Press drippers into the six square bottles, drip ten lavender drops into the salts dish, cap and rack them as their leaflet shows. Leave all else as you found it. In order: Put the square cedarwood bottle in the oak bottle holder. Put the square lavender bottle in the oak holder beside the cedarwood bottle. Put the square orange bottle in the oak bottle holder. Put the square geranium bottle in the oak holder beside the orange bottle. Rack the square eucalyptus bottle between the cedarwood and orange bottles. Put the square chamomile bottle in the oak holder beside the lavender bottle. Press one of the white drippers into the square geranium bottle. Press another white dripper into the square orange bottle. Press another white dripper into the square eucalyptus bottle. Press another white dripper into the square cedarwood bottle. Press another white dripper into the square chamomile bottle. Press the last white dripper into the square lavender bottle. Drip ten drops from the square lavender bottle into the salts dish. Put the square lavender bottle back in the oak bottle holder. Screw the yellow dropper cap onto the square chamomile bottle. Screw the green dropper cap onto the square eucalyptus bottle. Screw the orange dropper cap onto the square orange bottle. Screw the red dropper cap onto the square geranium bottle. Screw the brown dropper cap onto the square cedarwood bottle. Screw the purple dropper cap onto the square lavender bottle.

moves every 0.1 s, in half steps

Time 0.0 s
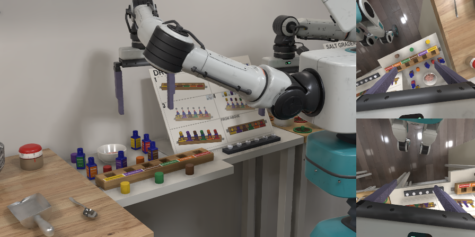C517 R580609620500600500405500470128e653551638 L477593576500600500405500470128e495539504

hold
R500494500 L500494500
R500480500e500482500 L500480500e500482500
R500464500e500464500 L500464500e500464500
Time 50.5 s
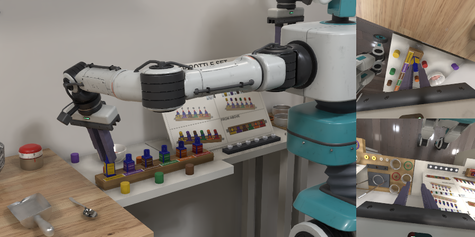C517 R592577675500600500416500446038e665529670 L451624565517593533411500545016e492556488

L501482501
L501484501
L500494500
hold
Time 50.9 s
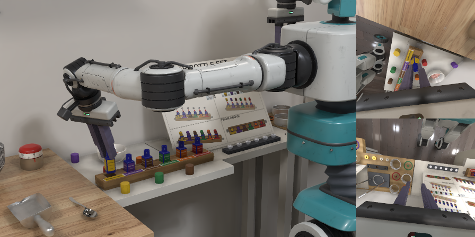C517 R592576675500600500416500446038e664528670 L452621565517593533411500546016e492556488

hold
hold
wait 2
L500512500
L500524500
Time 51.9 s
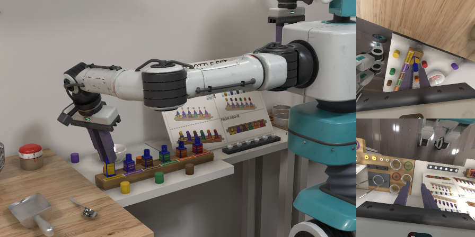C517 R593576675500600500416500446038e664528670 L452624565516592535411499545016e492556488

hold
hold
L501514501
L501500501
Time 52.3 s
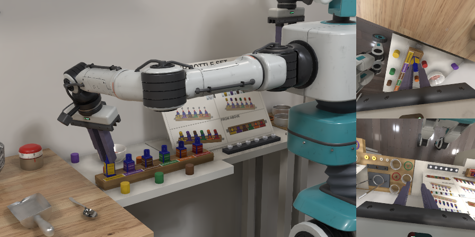C517 R592577675500600500416500446038e665529670 L451624565517593534411500545016e492556488

L501490501
L503480500
hold
L500494500
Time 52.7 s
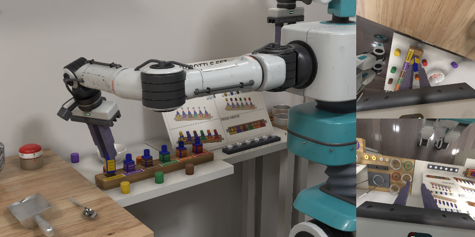C517 R592576675500600500416500446038e664529670 L452621565517593533411500546016e492556488

hold
hold
hold
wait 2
L500500500500488500500
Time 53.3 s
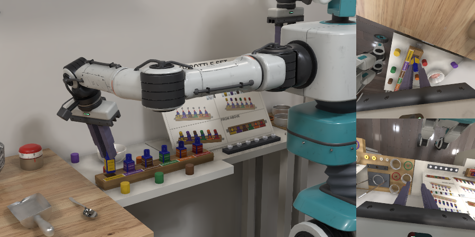C517 R592576675500600500416500446038e664528670 L452621565517593534410500544016e492556488

L500500500500476500500
L499500499500474500500
L499500499500478500500
L500500500500488500500
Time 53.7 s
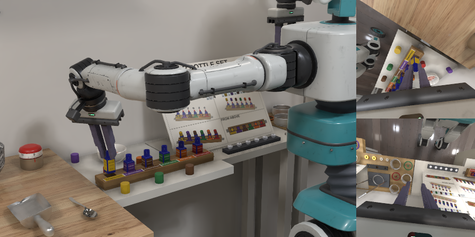C517 R592576675500600500416500446038e664528670 L452621565511593536404500528016e494555485

hold
hold
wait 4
L500512500
L499524499
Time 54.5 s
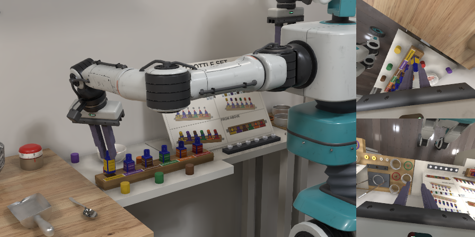C517 R592576675500600500416500446038e664528670 L452622565510593536404500528016e494555485

L499528499
L500524500
L500516500
hold
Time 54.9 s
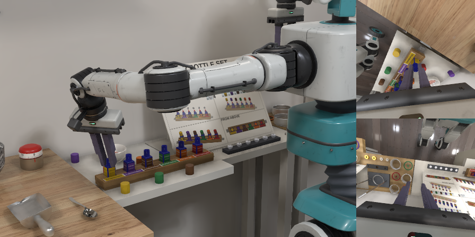C517 R592576675500600500416500446038e664528670 L451627565511593536404500528016e494555485

hold
L500500500499500501510
hold
hold
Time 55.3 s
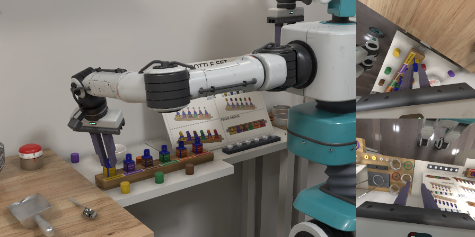C517 R592576675500600500416500446038e664528670 L452627565510593535404500528016e494555485

hold
L500498500
L500478500
L507458504500498500500
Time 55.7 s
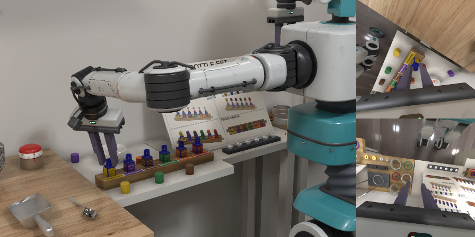C517 R592576675500600500416500446038e664528670 L451625565510593535404500528026e494555485

L531456522499490501500
L558466540496482501500
L577480550494478500500
L583494553494478500500
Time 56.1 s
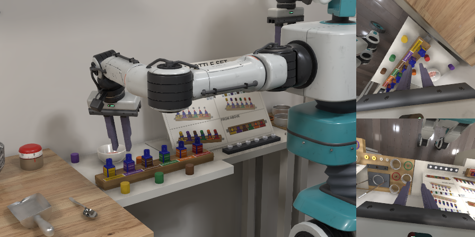C517 R592576675500600500416500446038e664528670 L463618572505594534401499516026e495555484

L583500556494478500500
L586502556493476499500
L586502556493476499500
L584500554494476497500
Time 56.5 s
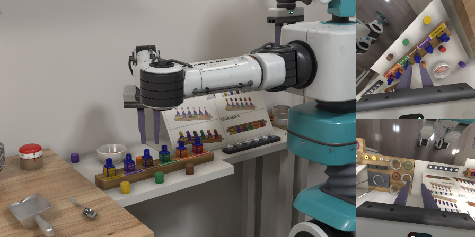C517 R592576675500600500416500446038e664528670 L481618585499596529400499499026e491555490

L584500554494476497500
Re500500500 L584500554493476499500e460500584
L587500554494476497500
L586500556494476497500
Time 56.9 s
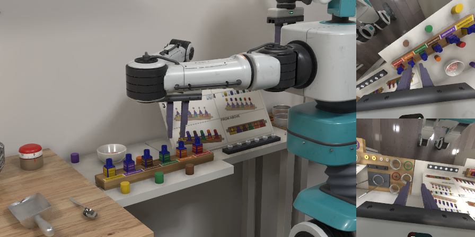C517 R592576675500600500416500446038e664528670 L500618597494597524402499481026e482555509

L587502554494476497500
L587500554494474497500
L585500553494474497500e499494633
L584502554494476497500e509492629
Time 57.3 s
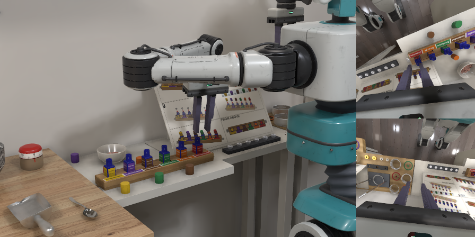C517 R592576675500600500416500446038e664528670 L517618607492598519407499464026e479555537

L587508554496476496500e523498628
L584516551496478496500e531506617
L571538544496482496500e532516593
L554556533497486497500e528528566
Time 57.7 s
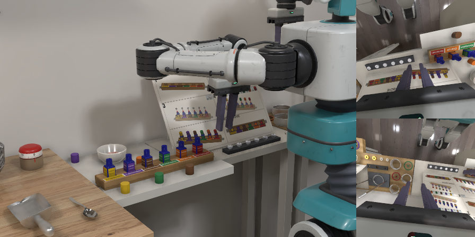C517 R592577675500600500416500446038e665528670 L537623620491599512415499448026e485556563

L531552519500492497500e516528532
L511538506e506522508
L500520500e500512497
Le500504497
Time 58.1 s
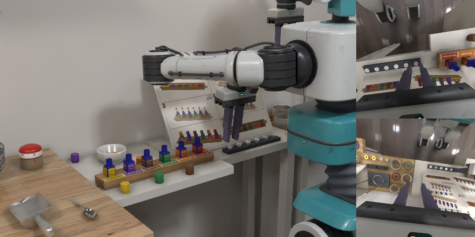C517 R592577675500600500416500446038e665528670 L541631622492599511417499444026e487561568

hold
hold
L500500500
hold
hold
